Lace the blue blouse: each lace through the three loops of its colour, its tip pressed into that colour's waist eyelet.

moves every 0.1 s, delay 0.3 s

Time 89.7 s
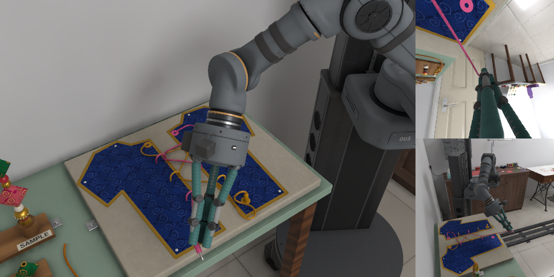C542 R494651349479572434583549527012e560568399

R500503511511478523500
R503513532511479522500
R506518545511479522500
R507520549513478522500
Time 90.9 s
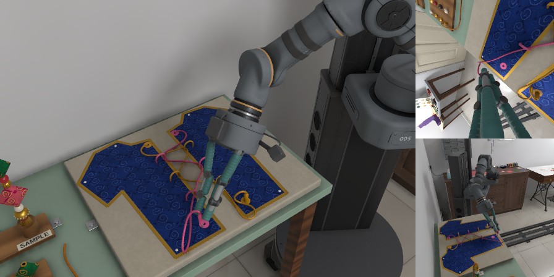C542 R496661374462574444464543582012e572572411

R501503502e497498500
R500501501501499500500e498497499
Re499498499
hold
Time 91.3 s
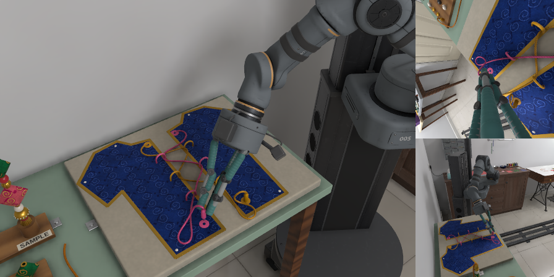C542 R497666380461574446452534581012e570573414

hold
hold
hold
hold
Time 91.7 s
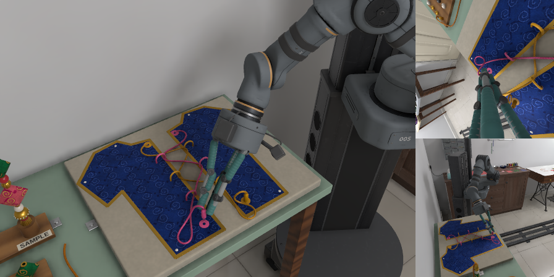C542 R497666380461575446452533581012e569572413

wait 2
R500502499
R500504499500500501500
R500505499e497499499
R501505499e495499499
R500504499e495499499
R500503500e496498499
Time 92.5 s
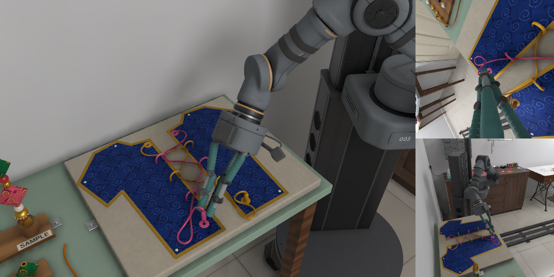C542 R497667380460574446451533581012e569573413

hold
hold
hold
R500502500
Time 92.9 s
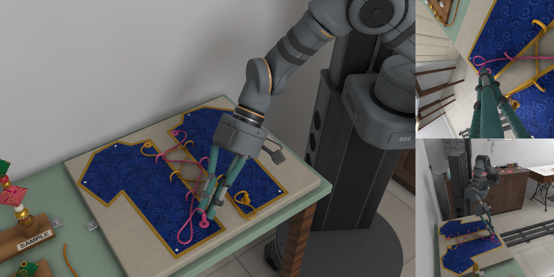C542 R497669380460574446452533581012e567572413

R500504500
R500504500
R500505500
hold
hold
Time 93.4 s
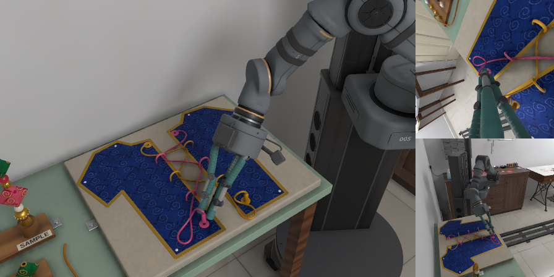C542 R497669380460574446451533581012e567573413

R501502500
R501501500500500500510
R501500500500500500506
hold
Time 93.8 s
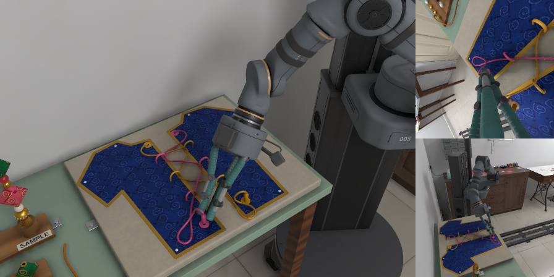C542 R497670380460574446451533581011e567573413

hold
R499500500501500499506
R499498498506500495500
R499495497511500491500
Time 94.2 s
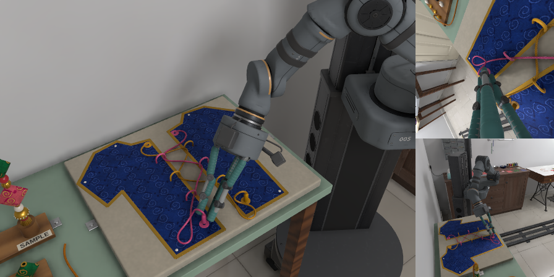C542 R497670380460574446451533581017e567573413

R499493496516500487500
R498493496520499485500
R496493496523499483500
R496494496524500483500
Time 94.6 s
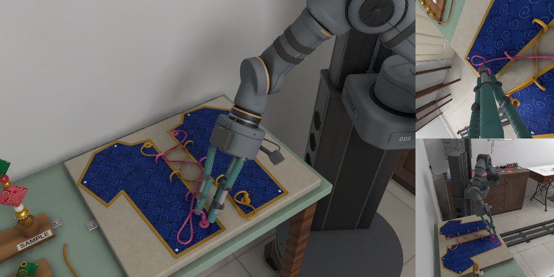C542 R497669379465581452454529584023e565569409

R496495499522501485500
R498497499517501488500
R498498500511500493500
R499499500505500496500
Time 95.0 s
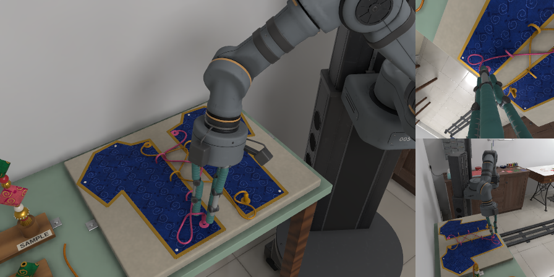C542 R496666377487597481458512590023e555563396

R500500500502500498500
hold
hold
hold
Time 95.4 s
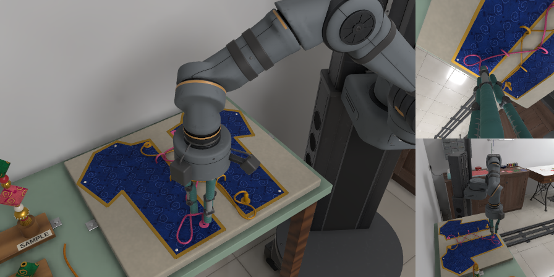C542 R495665377500600500460500591023e547567390

hold
R500500499500500500476
hold
hold
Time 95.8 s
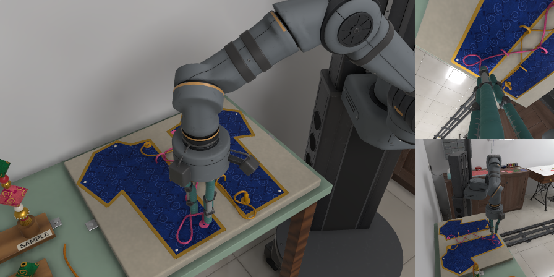C542 R495665377500600500459500591023e547567390

hold
hold
hold
hold
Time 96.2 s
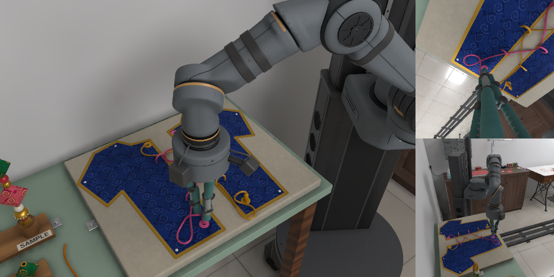C542 R495665377500600500459500591007e547567390

hold
hold
R500502500
R500504500
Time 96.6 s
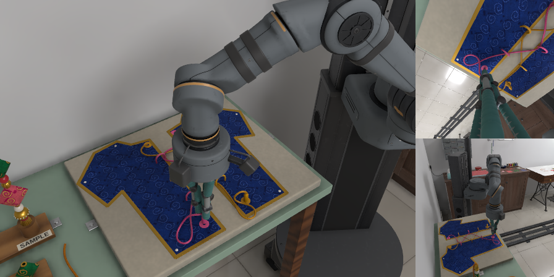C542 R495665377500600500459500591003e547567390

R500507500
R500510500
R501512500500500500500
R501514500
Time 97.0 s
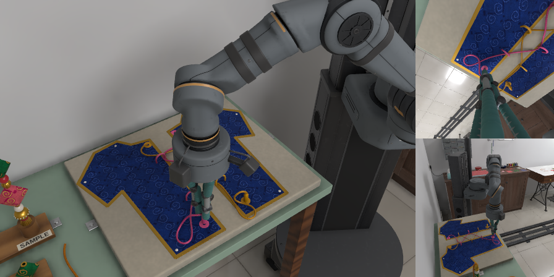C542 R495665377500600500459500591003e547568390

R501514500
R501513500
hold
hold
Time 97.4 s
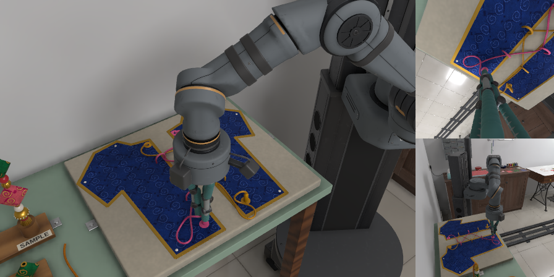C542 R494668377499600500459500591003e546569389

hold
R501509500
R501506501500500499520
R501500501
R501492501500500499525
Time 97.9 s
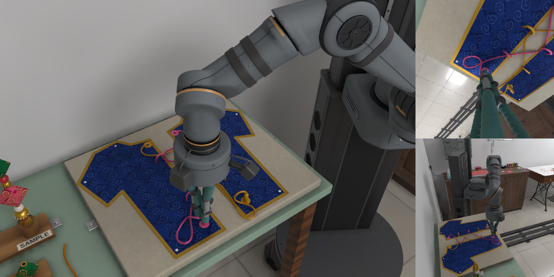C542 R494668377498600500459500591003e546569389

R501480500500500500500
R500469499500500503540
R499460499498500509535
R497454499497500514500
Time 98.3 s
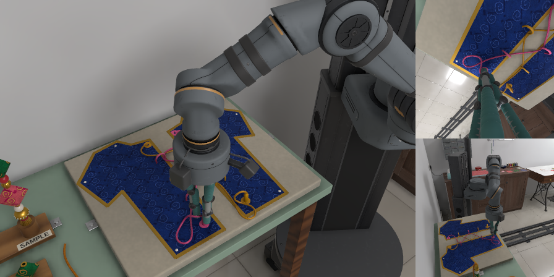C542 R495665377499600500459500591021e548566390

R497449499495500520500
R495447499494500525500
R495445499494500527500
R494446499495500527500
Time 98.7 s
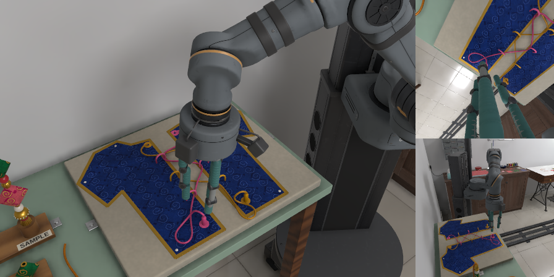C542 R494647377483598496460497591056e564555393

R493449499495500526500
R494454499495500524500
R496465500496500518500
R497478500498500511500
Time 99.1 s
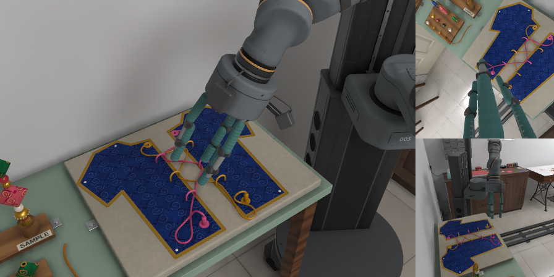C542 R492624376446583487462490592060e590547396

R497489500499500505500
R499496500500500502500
R500499500
hold
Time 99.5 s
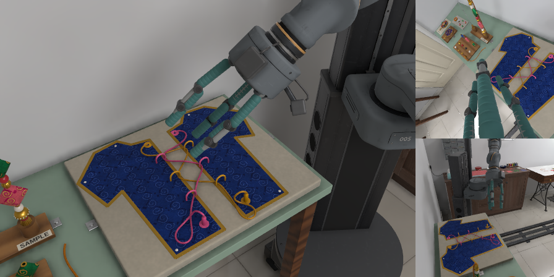C542 R490611376429568483465486593060e599545398

hold
hold
hold
hold
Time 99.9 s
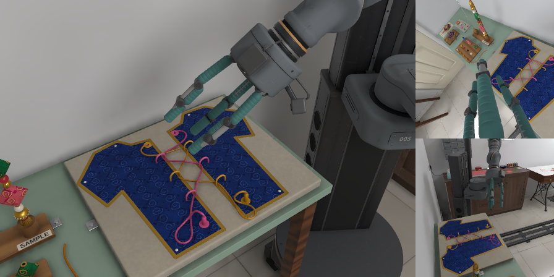C542 R490610376427567483465486593060e600545398

hold
hold
hold
hold
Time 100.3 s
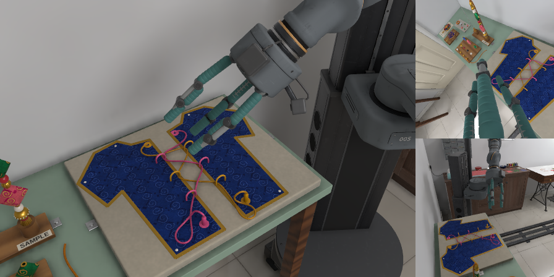C542 R490610376427567483465486593060e599545398

hold
hold
hold
hold
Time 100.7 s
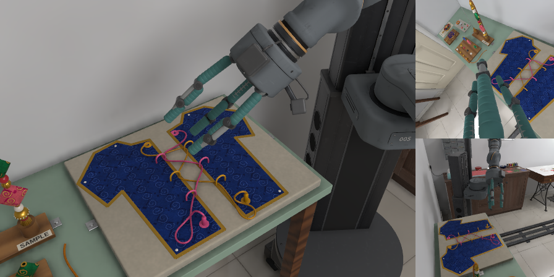C542 R490610376427567483465486593060e599545398

done
